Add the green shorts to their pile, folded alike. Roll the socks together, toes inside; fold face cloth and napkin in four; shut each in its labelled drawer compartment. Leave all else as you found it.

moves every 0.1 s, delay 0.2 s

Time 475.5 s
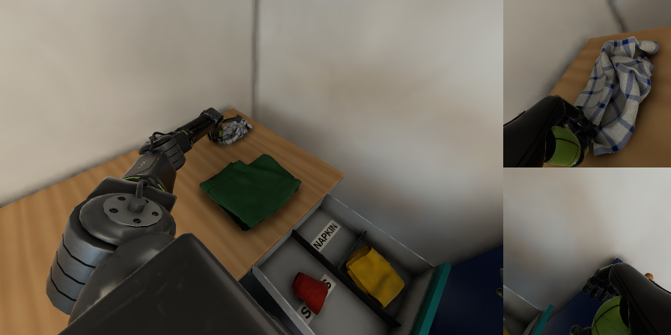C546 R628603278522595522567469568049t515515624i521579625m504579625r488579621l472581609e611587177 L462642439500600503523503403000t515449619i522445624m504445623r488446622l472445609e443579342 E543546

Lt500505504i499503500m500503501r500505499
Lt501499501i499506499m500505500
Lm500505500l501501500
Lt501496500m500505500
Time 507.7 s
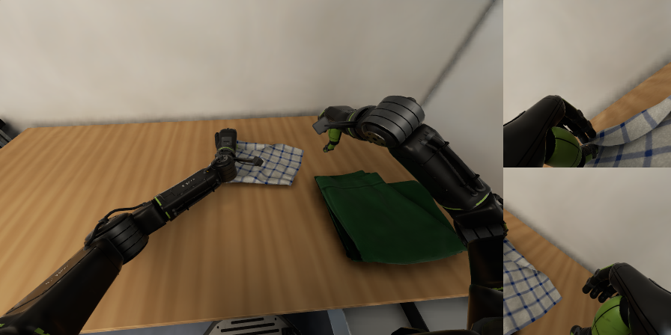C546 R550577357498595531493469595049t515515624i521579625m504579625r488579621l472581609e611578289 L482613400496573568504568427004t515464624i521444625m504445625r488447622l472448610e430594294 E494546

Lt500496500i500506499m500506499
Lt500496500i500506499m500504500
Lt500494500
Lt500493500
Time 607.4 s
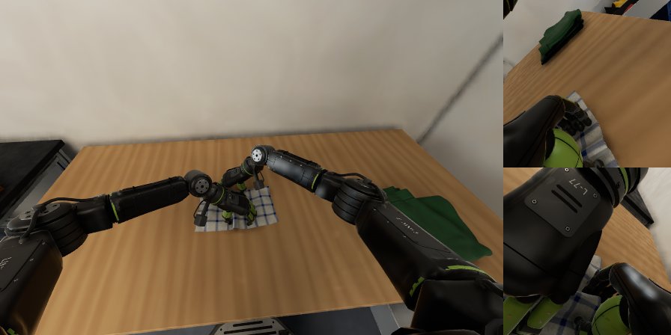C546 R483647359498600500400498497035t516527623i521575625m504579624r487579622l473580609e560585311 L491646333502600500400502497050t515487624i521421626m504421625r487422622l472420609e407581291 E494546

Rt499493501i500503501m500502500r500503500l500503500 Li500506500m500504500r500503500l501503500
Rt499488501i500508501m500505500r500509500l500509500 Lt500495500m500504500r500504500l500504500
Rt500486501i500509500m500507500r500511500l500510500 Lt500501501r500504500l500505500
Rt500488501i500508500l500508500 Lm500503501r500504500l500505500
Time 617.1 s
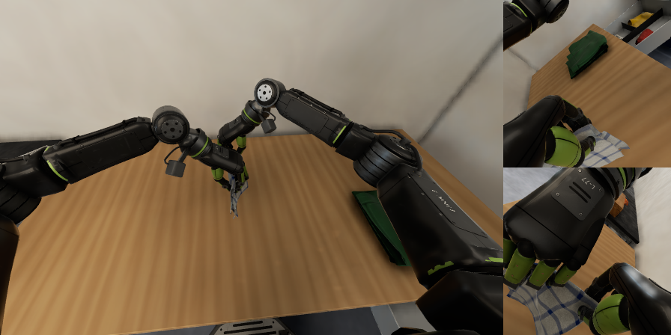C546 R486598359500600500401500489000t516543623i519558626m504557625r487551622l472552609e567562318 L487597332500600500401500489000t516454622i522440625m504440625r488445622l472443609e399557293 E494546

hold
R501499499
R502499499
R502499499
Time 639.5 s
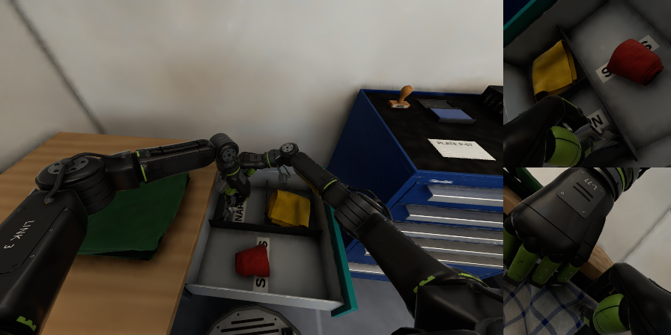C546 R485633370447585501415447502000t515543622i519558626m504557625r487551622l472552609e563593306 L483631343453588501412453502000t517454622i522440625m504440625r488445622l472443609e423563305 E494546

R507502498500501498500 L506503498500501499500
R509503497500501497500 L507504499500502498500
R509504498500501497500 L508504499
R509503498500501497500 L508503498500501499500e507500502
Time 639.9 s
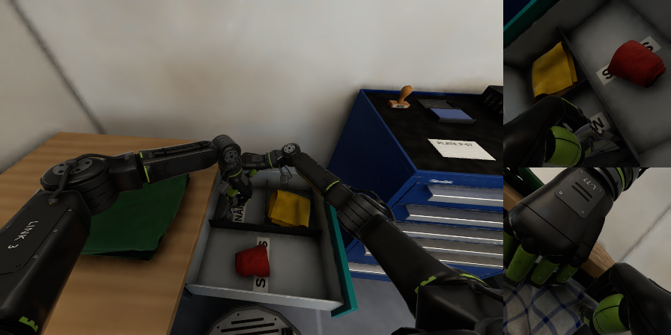C546 R487634370448586502414448503000t515543622i519558626m504557625r487551622l472552609e564594306 L484632343454589501411454503000t517454622i522440625m504440625r488445622l472443609e424564305 E494546

R510503498500501497500e509498500 L508503498500501498500
R510503498500501498500e509498500 L508503499501501498500
R509503499500502498500e507499499 L508504499501501498500
R509504498500502497500 L508504498500502499500
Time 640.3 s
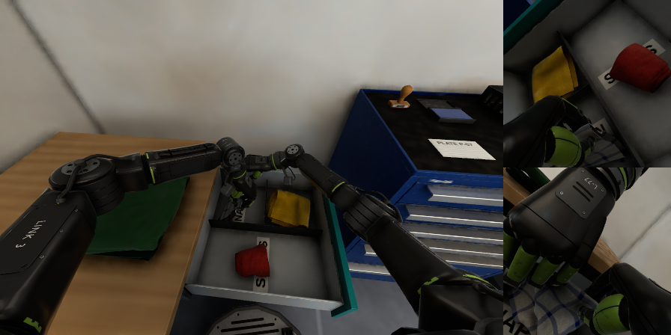C546 R491637370453588502412452504000t515543622i519558626m504557625r487551622l472552609e568594305 L488634343456590502410456505000t517454622i522440625m504440625r488445622l472443609e427565305 E494546

R509503498500501497500 L508504498500502499500
R509503498500501497500 L508504498500501498500
R509503498500501497500 L508503499500501498500
R510503498500501497500 L508503499
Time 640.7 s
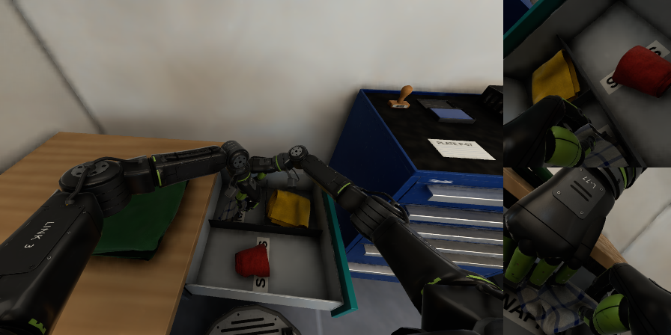C546 R496639369456590503411456507000t515543622i519558626m504557625r487551622l472552609e572594304 L492637343458591503410457507000t517454622i522440625m504440625r488445622l472443609e429567306 E494546

R510503498499501497500 L508503498500501498500
R509503498499501496500 L508504498500502498500
R509502499500501496500 L508504498500502498500
R509502499500502497500 L508503498500501498500
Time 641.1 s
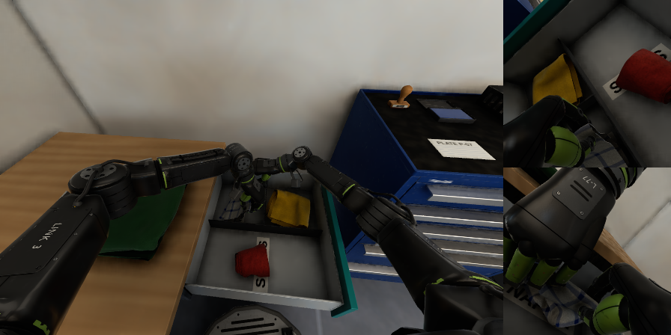C546 R500641369460592503409460508000t515543622i519558626m504557625r487551622l472552609e575594303 L496639342460592503409460508000t517454622i522440625m504440625r488445622l472443609e432569306 E494546

R509503498500502496500 L508503499500501497500
R509503498500501496500 L508503499500501497500
R509502499500501496500 L508503498500501498500
R509503498499501496500 L508503498500501498500
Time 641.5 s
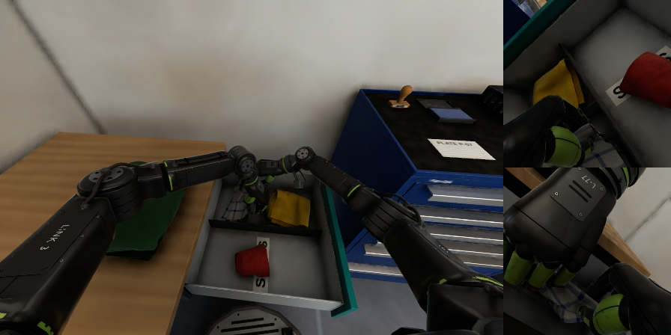C546 R505643369466594504407466511000t515543622i519558626m504557625r487551622l472552609e578593302 L500641342464593504408464511000t517454622i522440625m504440625r488445622l472443609e434571306 E494546

R509503498499501496500 L508503498500501497500
R509502498500501496500 L508503499500501497500
R507502499500501497500 L507503499500501498500
R506502499500501498500 L506502498500501499500
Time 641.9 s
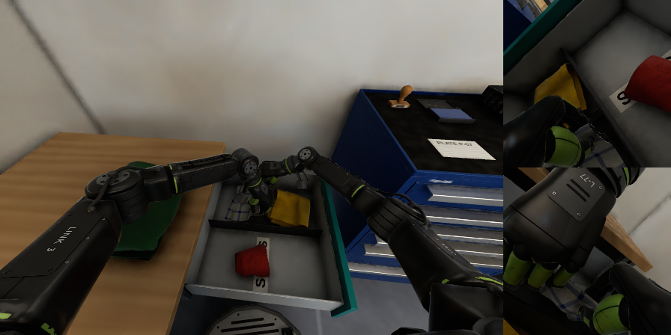C546 R510645368472596503405472513000t515543622i519558626m504557625r487551622l472552609e581592302 L504643342467594504406467512000t517454622i522440625m504440625r488445622l472443609e436573305 E494546

R505501498500501498500 L504501498500501499500
R504500498500501498500 L503501499
L501500499500500499500
hold
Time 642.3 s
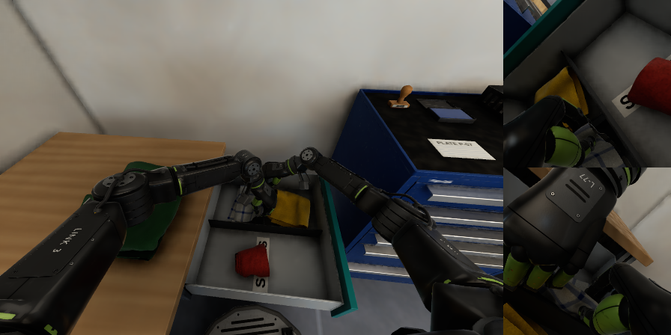C546 R512646368475597504404475514000t515543622i519558626m504557625r487551622l472552609e583592301 L507644342469595504406468514000t517454622i522440625m504440625r488445622l472443609e438574305 E494546

hold
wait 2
L498499499
hold
hold
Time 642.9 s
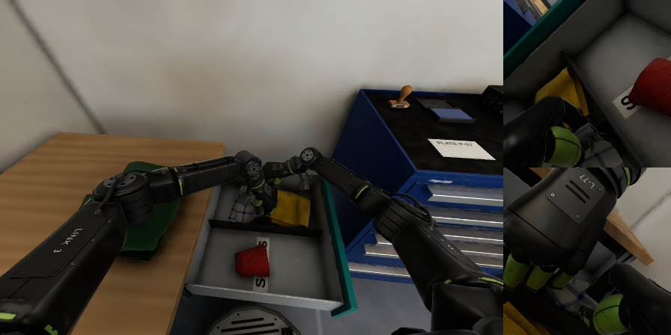C546 R513646368476597504404476514000t515543622i519558626m504557625r487551622l472552609e583592301 L507644342469595504406469514000t517454622i522440625m504440625r488445622l472443609e439575305 E494546

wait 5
Lr500501500
R499498499t503520491i501485494m500492497r500501499l500502500 Lt501484492i499514495m500506497r500500499l500499500
Rt501506497i502492497m500497498r500504499l500505500 Lt500497499i499508498m500503499r500498500l500497500
Rt500495501i502499499m500501500r500507500l500507500 Lt499509502i499502499m500501500r500496500l501495500
R499499499t500492502i500501500r501506500 Lt498511503i499501500r500496500
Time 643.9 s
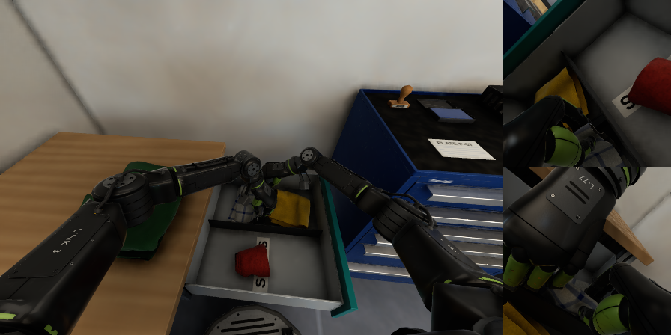C546 R513646368476597504404476514000t515543623i519558626m504557625r487551622l472552609e583592301 L507644342469595504406469514000t517454622i522440625m504440625r488445622l472443609e438575305 E494546

Rt500492502m500501500r501504500l500504500 Lt499512502
Rt500492501i500504500m500504500r500504500l500505500 Lt499509501i500496500m500497500r500496500l500497500
R499498499t500496500i500503500 L499498500t500504500i500497500
R498498499i500503500r500503500l500504500 L498498500t500503500i500496500m500496500r500496500l500496500
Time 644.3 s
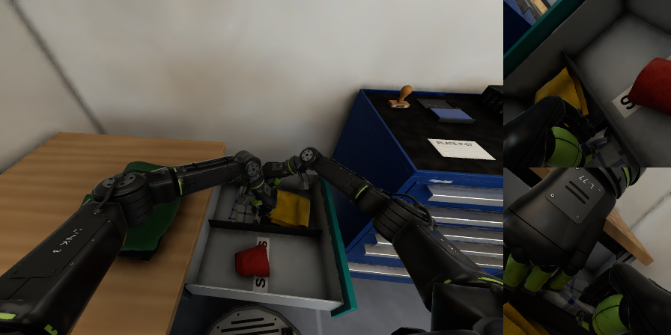C546 R513646368476597504404476514008t515535624i521558626m504558625r488558621l472560609e583592301 L507644342469595504406469514010t515466624i521441625m504441625r488441622l473438609e438575305 E494546

R498497499t500498500i500504500m500503500r500504500l500504500 L498498499t500502500i500496500m500497500r500497500l500497500
Rt500497500i500504500m500503500r500504500 L498497499t500503500i500496500m500496500r500496500l500496500
R499497500t500495500i500505500m500505500r500505500l500504500 Lt500504500i500496500m500496500r500496500l500496500
R499496500i500503500r500503500 L499497499t500504500i500496500m500496500r500496500l500496500
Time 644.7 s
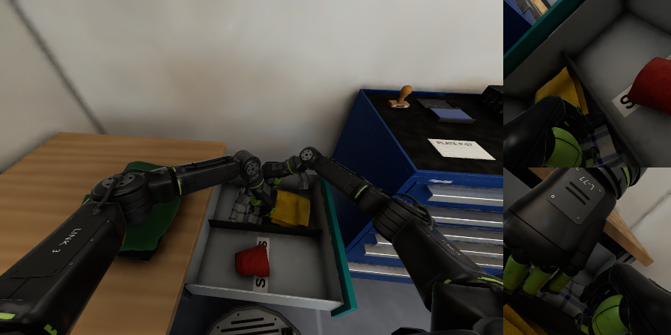C546 R512646368476597504404476514015t515532624i521562625m504562625r488562622l472565609e583592301 L506644342469595504406469514017t515469624i521437625m504437625r488437622l473434609e438574305 E494546

R499495499t500495500i500504500m500505500r500505500l500505500 L499497499t500504500i500496500m500496500r500496500l500496500
R499495499r500503500 L499496499t500504500i500496500r500497500l500497500
R499491499t500495500i500505500m500505500r500505500l500505500 L499492499t500504500i500496500m500496500r500496500l500496500
R499484499m500503500r500503500 L499487499t500504500i500497500r500496500l500496500
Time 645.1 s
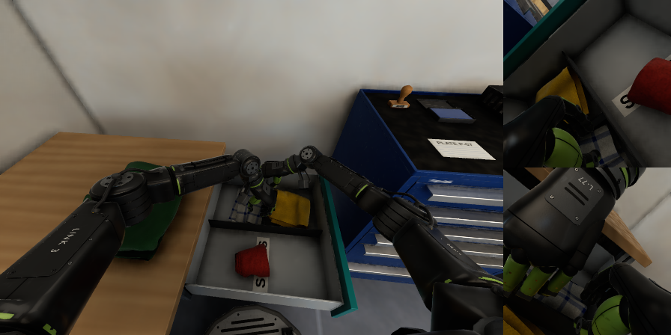C546 R512645368476597504404476514025t515527624i521567625m504567625r487567622l472569609e583591302 L506643342469595504406469514027t515474624i521432625m504432625r487432622l473430609e438574305 E494546

R499477499t500496500i500504500m500504500r500504500l500504500 L499479498t500504500i500497500m500496500r500496500l500496500e497487504
R499472499t500497500i500503500m500503500r500503500l500503500 L499471498i500497500r500497500l500497500
R499475499t500497500e506487505 L498468498500498499500
R499480499t500499500 L498470498500496498500t501501500
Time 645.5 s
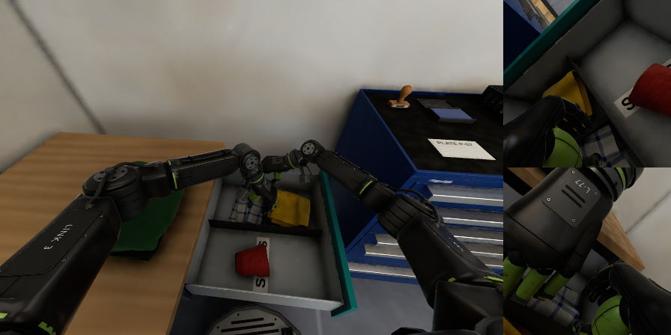C546 R512638368476597504404476514034t515522624i521572625m504572625r487572622l472574609e585589302 L506638342470595504406469514036t514478624i521428625m504428625r487427622l473425609e436571306 E494546

R499486499500499500500 L493471497500492496500
R497490499m500499500r500499500 L488471496501489494500
R496492499 L484471495501488494500t500501500
R495493499500500501500m500501500l500499500 L482472495500489494500
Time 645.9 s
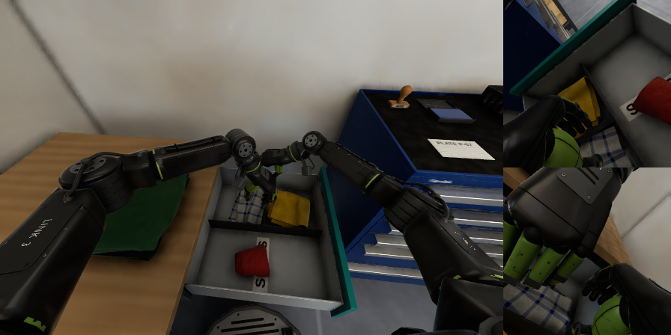C546 R512630368476597504404476514039t515520624i521574625m504574625r487574622l472576609e587585304 L504623341474596502404474505039t515480624i521426625m504426625r487425622l473423609e430565306 E494546

R496494499t500501500i500499500m500499500 L481473494500490495500
R496494499t501500500i500499500m500501500 L480473494500490495500e472487491
R496494499500499500500t501504500i500498500m500499500 L479473494500490495500
R496495498t500501500i500499500m500499500r500499500 L478474494500490495500
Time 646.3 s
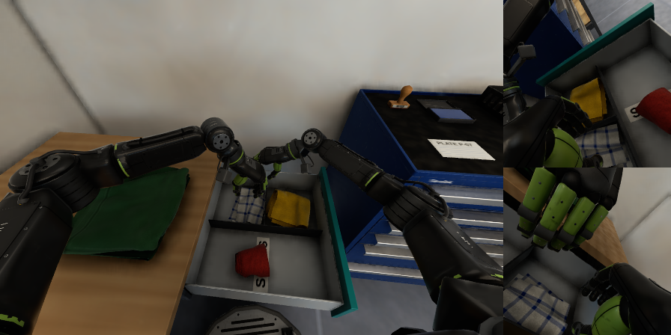C546 R510627368475597503404475514038t515520624i521573625m504573625r487574622l472575609e587584304 L497611339482598500402482489040t515481624i521426625m504426625r487425622l473423609e417561303 E494546

R496496499t500503500i500498500 L478474494501491495500
R496496499t500499500i500499500m500499500l500499500 L477475494501491496500
R496497499500499501500 L477476494500490495500
R496497498t500499500r500499500 L477477494500489495500
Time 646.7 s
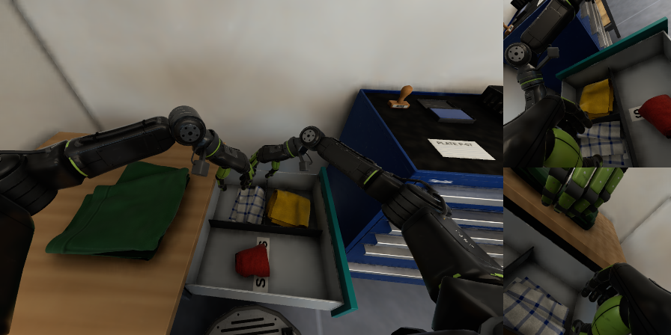C546 R508625368475597503404475513034t515523624i521571625m504572625r487573622l472575609e587584305 L488600336490599499404490474040t515481624i521426625m504426625r487425622l473423609e404556297 E494546

R497497498m500499500 L477479494502487495500
R497497498t500501500l500499500 L478480495503486496500
R497497498t500504500i500498500 L478480495503486496500
R497498498t500501500i500499500m500499500r500499500 L477481495503486496500
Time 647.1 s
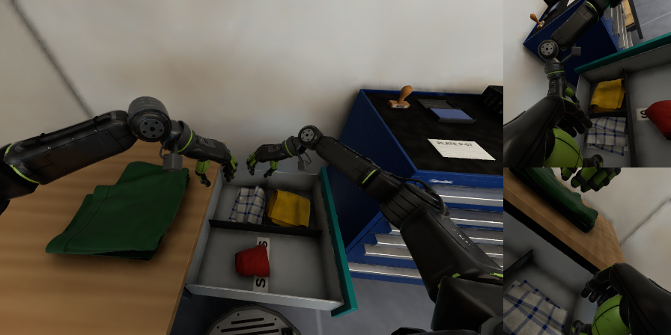C546 R507625368474597503404474512035t515522624i521571625m504572625r487572622l472574609e586584305 L478590334498600500410498457040t515481624i521426625m504426625r487425622l473423609e393553289 E494546

R497498498501499501500t500503500i500498500 L476482495504486497500
R497498498t500499500i500501500l501499500 L475483495504486497500e481492476
R498498498 L475483495503486496500e482491474
R498498497t500499500i500501500m500499500 L474484495503486496500
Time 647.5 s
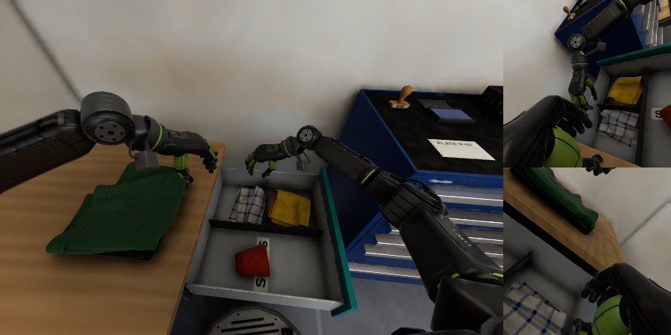C546 R506624367473596503404473511031t515524624i521569625m504571625r487571622l472574609e586584306 L467582332503600506422506438040t515481624i521426625m504426625r487425622l473423609e383550279 E494546

R498498497i500499500l500499500 L474485495503486496500
R498498497t500501500r500499500 L474485495504486496500
R498499497t500504500i500498500 L475486496503487497500
R498499498t500501500i500499500 L478488496503489497500
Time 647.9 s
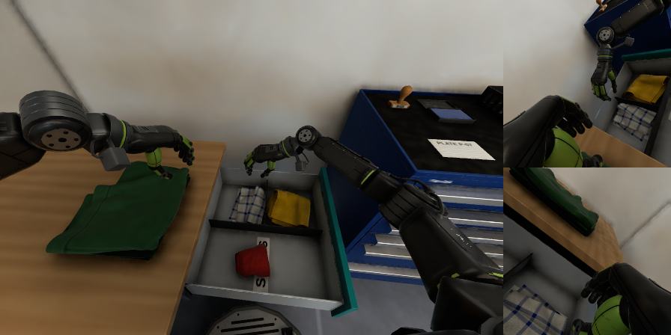C546 R505624367473596503404473511031t515523624i521570625m504570625r487571622l473572609e586584306 L456576331508599512438515423040t515481624i521426625m504426625r487425622l473423609e375548267 E494546

R499499498500499501500i500501500 L484492497502492498500
Ri500501500 L489495498501494499500
R500499499 L494496499501497499500
hold
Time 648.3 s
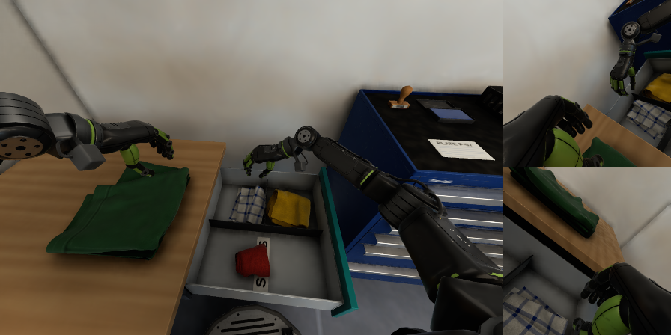C546 R504624366473596503404472510030t515525624i521569625m504570625r488570622l473572610e585584306 L447572330510598517451520415040t515481624i521426625m504426625r487425622l473423609e371547257 E494546

hold
R501499499
hold
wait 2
R502499499 L502499499
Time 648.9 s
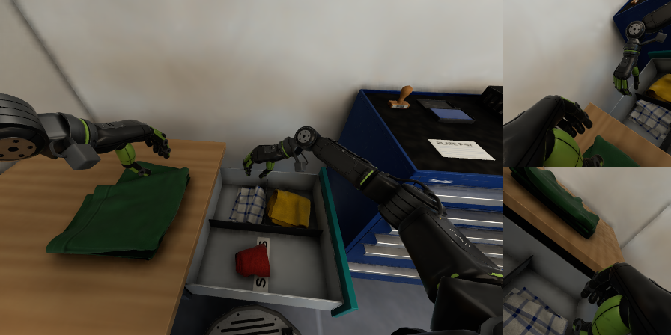C546 R504624366472596503404472510030t515525624i521570625m504570625r488570622l473572610e585584306 L446571330510598518452521415040t515481624i521426625m504426625r487425622l473423609e370547255 E494546

hold
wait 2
R498502498500500499500t500502500i500499500r500499500l500499500
R495506496500500497500t500507499i500496500m500499500r500497500l500497500
R492510493500500496500t500505499i500498500 L501499499
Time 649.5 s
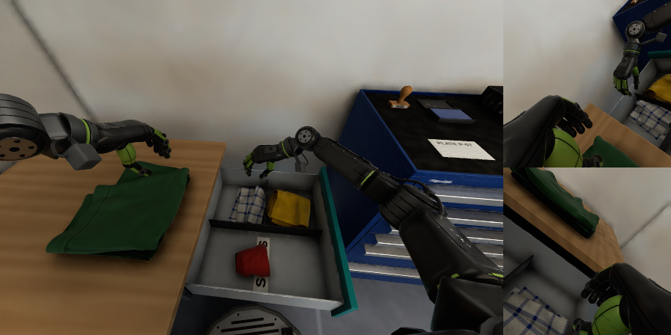C546 R504624366472596503404472510030t515525624i521570625m504570625r488570622l473572610e586584305 L446571330510598518452521415040t515481624i521426625m504426625r487425622l473423609e371547255 E494546

R490512491499500495500t501513497i500493498m500496499r500497500l500496500
R490514491499500494500t500499500i500499500m500499500r500498500
R490514492500500494500t500506499i500495499m500498500r500496500l500496500
R490514492500500494500t499496502i500499501m500497501r500497500
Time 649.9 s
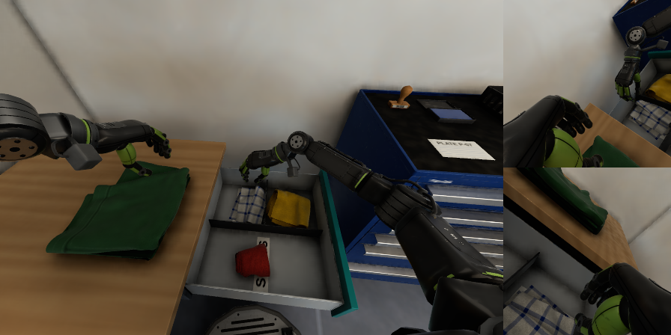C546 R500629363479598502403479510017t516534623i521564624m504567625r488567622l472568610e584585306 L446571330510598518452521415040t515481624i521426625m504426625r487425622l473423609e371547255 E494546

R491515492499500494500t499500502i500497501m500496501r500496500l500496500
R491516492499500493500i500498501m500496500
R492516493500501493500t500502500i500499500m500499500r500497500l500497500
R494516494500500494500t501513496i500493498m500495499e490499504
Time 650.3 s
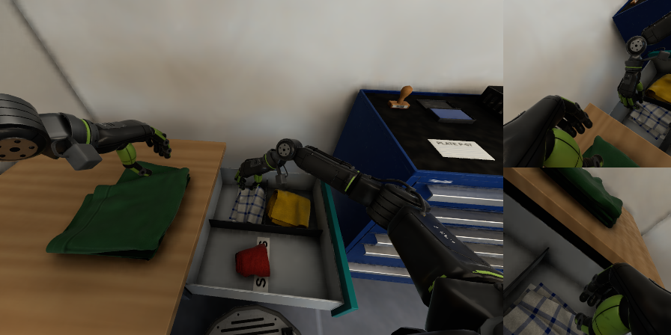C546 R496636360489599501401489510016t515532624i521562626m504564626r488562622l472564610e580586307 L446571330510598518452521415040t515481624i521426625m504426625r487425622l473423609e371547255 E494546

R495517495499500495500t500504499i500498500m500499500r500497500l500498500
R495518496500500496500t501511497i500494499m500497499
R495518495500500496500t500497501i500501500m500499500r500498500l500498500
R497516496500500496500t501505498i500496498m500497499
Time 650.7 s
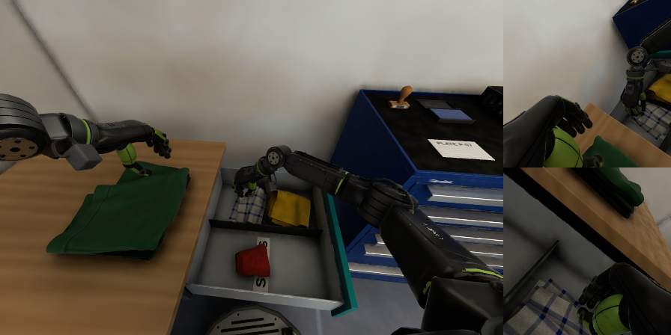C546 R494644358498600500401498511005t515540623i521558625m504561625r488559622l472561610e575586309 L446571330510598518452521415040t515481624i521426625m504426625r487425622l473423609e371547255 E494546

R498514497500500497500t499495502i500500501m500497501r500499500l500498500
R500510499500500497500t500501500i500499500m500501500r500499500
R500507499t501510497i500495499m500498499
R500503499500500499500t500502499i500499499m500498499
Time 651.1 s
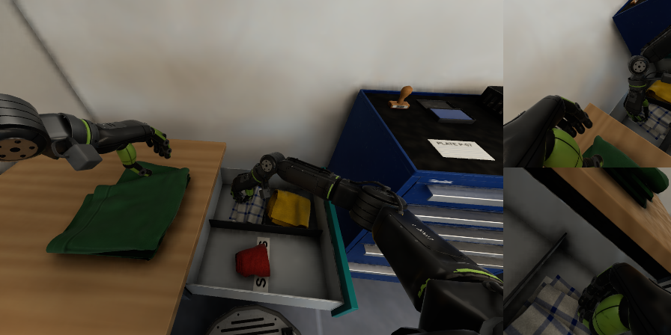C546 R492651356503600500401503511000t516542622i521555624m504558625r488558622l472560610e571588308 L446571330510598518452521415040t515481624i521426625m504426625r487425622l473423609e371547255 E494546

Rt501509497i500495498m500495499
Rt500495502i500502501m500502501
Rt500497501i500501501m500503501
Rt500494502i500503501m500502501
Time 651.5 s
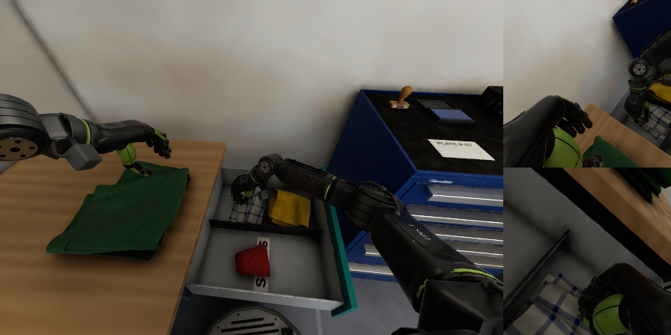C546 R492653356505600500401505510000t516544622i521555624m504555624r488557622l472559610e569589308 L446571330510598518452521415040t515481624i521426625m504426625r487425622l473423609e371547255 E494546

R502502499t499496501i500500501m500499500
R502505499m500498500
R502506499i500499500
R502505499
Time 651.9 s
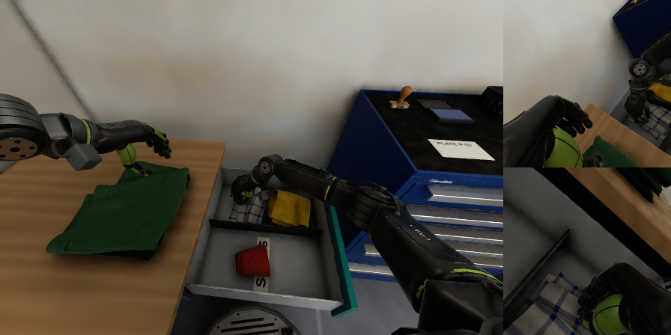C546 R492654356505600500401505510003t515539624i521557625m504558625r488557622l472559610e569589308 L446571330510598518452521415040t515481624i521426625m504426625r487425622l473423609e371547255 E494546

R502506499
R502505500
R501503499
R501500499
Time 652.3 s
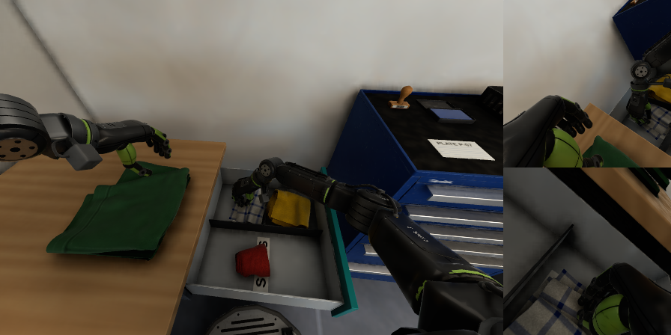C546 R493657356505600500401505511003t515538624i521556625m504556625r488557622l472559610e569590308 L446571330510598518452521415040t515481624i521426625m504426625r487425622l473423609e371547255 E494546

hold
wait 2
R501500499
R501502499
hold
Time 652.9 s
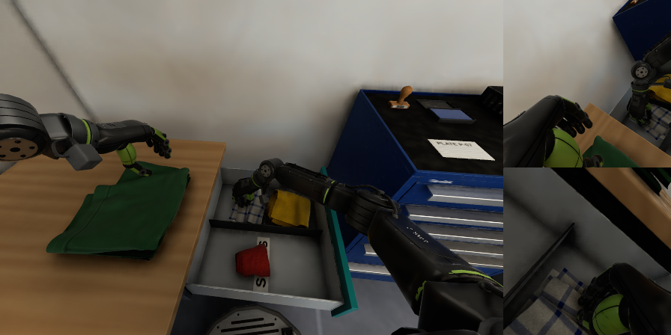C546 R493658356505600500401505510003t515538624i521556625m504556625r488557622l472559610e569591307 L446571330510598518452521415040t515481624i521426625m504426625r487425622l473423609e371547255 E494546

hold
hold
R500500500
R500502500
hold
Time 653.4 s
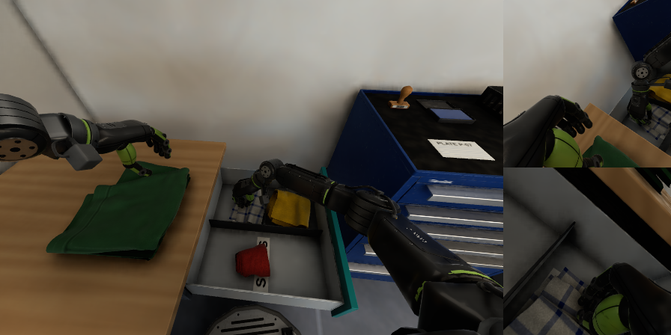C546 R493658356505600500401505510003t515538624i521556625m504556625r488557622l472559610e569591307 L446571330510598518452521415040t515481624i521426625m504426625r487425622l473423609e371547255 E494546

hold
hold
R501500499
R501501499
R501501499
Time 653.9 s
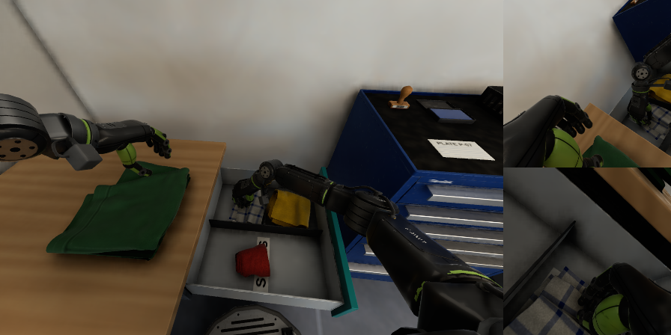C546 R493659356505600500401505510003t515538624i521556625m504556625r488557622l472559610e568591307 L446571330510598518452521415040t515481624i521426625m504426625r487425622l473423609e371547255 E494546

hold
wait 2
R501501499
R501502499
R501502499
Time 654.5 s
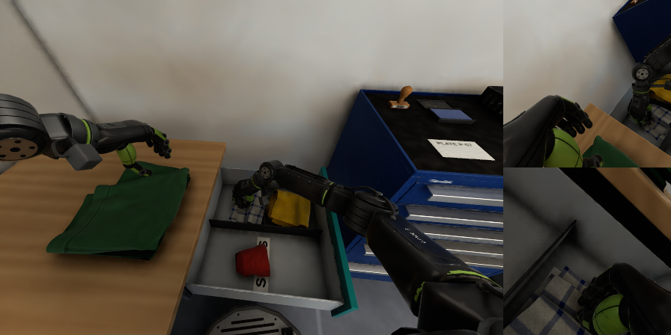C546 R493660356505600500401505511003t515538624i521556625m504556625r488557622l472559610e568592307 L446571330510598518452521415040t515481624i521426625m504426625r487425622l473423609e371547255 E494546

hold
Ri500502500m500501501
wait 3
Rt500498500i500503501m500503501r500501500l500501500
R501501499t501495500i499506501m500506501r500503500l500504500
R501501499500500499500i499507501m500507501
R500501499500500498500t500494501i500509501m499509501r500505500l500505500
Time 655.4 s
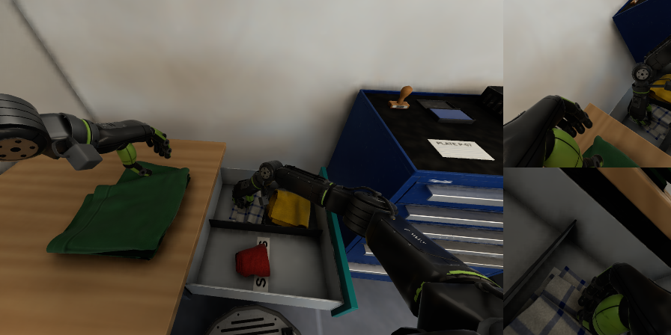C546 R493660356505600500401505511003t515538624i521556625m504555625r488557622l472559610e568592307 L446571330510598518452521415040t515481624i521426625m504426625r487425622l473423609e371547255 E494546

Ri500508501m499508501r500503500
R500501499499500498500t500496500i500510501m500509501r500504500l500504500
R500501499i500508501m500507501r500503500
R500501499t500496500i501509501m500508501r500505500l500504500
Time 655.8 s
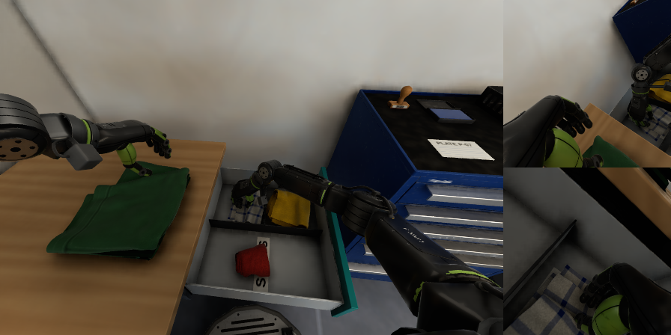C546 R493660356506600500401506511016t515531625i520562625m504563625r488562622l472564610e567592307 L446571330510598518452521415040t515481624i521426625m504426625r487425622l473423609e371547255 E494546

R500501499500500499500t500497500i501507500r500503500
Rt500496500i501508500m500507501r500504500l501504500
R500501499500500499500t500497500
R500501499t500495500i500507500m501506500r500504500l500504500
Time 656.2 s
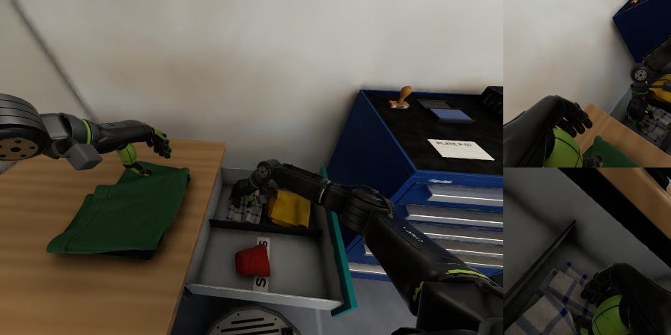C545 R492660356508600499401508511027t515528624i521569625m504570625r488567622l472568610e566591308 L446571330510598518452521415040t515481624i521426625m504426625r487425622l473423609e371547255 E494546

Rr500503500
R500501499t500495500i500506500m500506500r500505500l500505500
R500501499500500499500
Rt500495500i500506500m500506501r500505500l500505500
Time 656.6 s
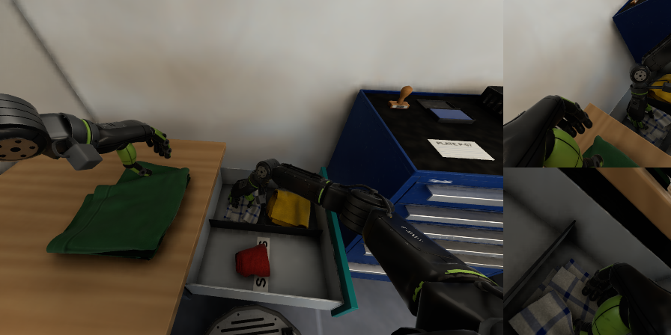C546 R492660356509600499401509511037t515523624i521575625m504575625r488571622l472573610e566591308 L446571330510598518452521415040t515481624i521426625m504426625r487425622l473423609e371547255 E494546

R500501499t500497500r500503500
Rt500495500i500506500m500506501r500504500l500504500
Rt500497500i500504501
R501501499t500495500i500505501m500506501r500504500l500504500
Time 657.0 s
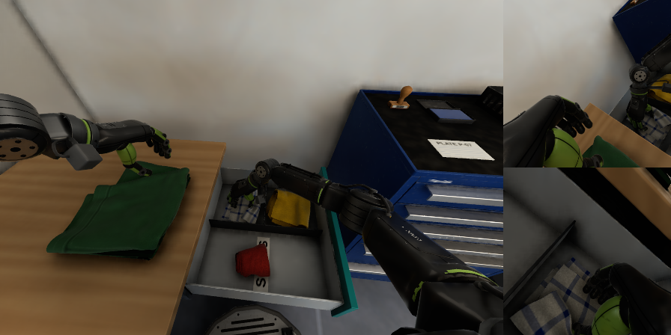C545 R492660356509600499401509511046t515519624i521580625m504579625r487576622l472578610e565591308 L446571330510598518452521415040t515481624i521426625m504426625r487425622l473423609e371547255 E494546

R500501499m500505501
Rt500495500i500505500m500507501r500504500l500504500
Rr500503500
Rt500496500i501505499m500506500r500504500l500504500
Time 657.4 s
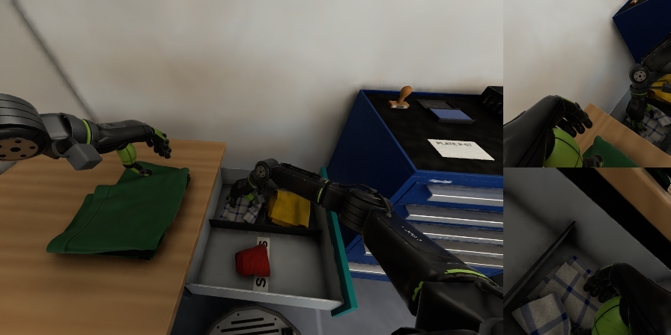C545 R491659357509600499401509511054t515514624i521584626m504583625r487580622l472582610e565591308 L446571330510598518452521415040t515481624i521426625m504426625r487425622l473423609e371547255 E494546

R501501499499500498500m500505500
Rm500505500r500503500
R500501499500500499500i500501500
Ri500500501m500503501
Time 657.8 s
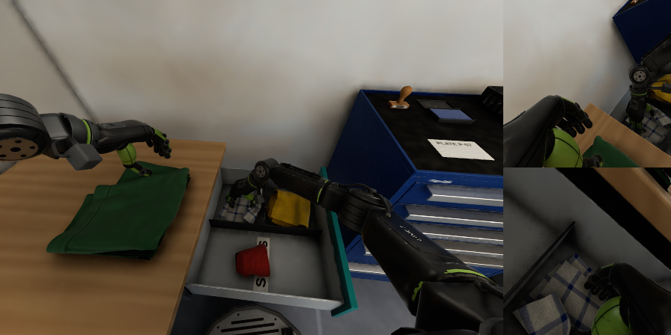C545 R491659357510600499401510511063t515510624i521588625m504587625r487584622l472587610e565590308 L446571330510598518452521415040t515481624i521426625m504426625r487425622l473423609e371547255 E494546

Ri500499501m500501501
Ri500498501
Rt501502500i499500500m500502501r500497500l500498500
Rt501506500i500498500m500499500
Rt501511500i500495500m500498500
